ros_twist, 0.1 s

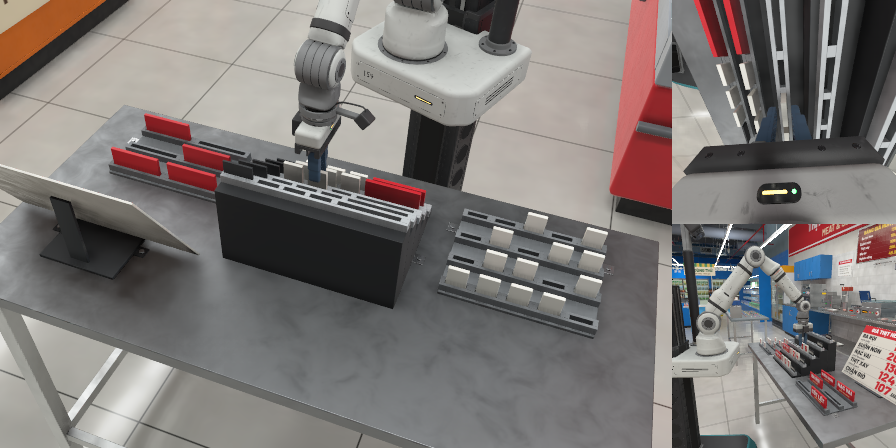R 559 136 139, 1 0 -100, 94 34 1, 20. Base. Camera 1303 768 957, -56 -44 -70, -64 77 3

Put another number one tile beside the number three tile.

twist: {linear: {x: -0.072, y: 0.091, z: 0.065}, angular: {x: 0.00, y: 0.00, z: 0.00}}
gripper: {position: 0.020}
cmd_vel: {linear: {x: 0.000, y: 0.000}, angular: {z: 0.00}}
